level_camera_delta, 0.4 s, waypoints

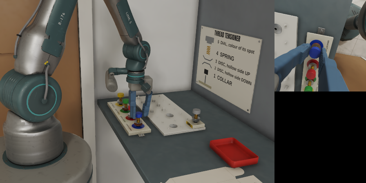R 2 453 1019, 0 100 0, -97 0 -24, 28. Base. Camera 517, 1 33 94, 100 -2 0

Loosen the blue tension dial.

R509500492500390500472 B500500500
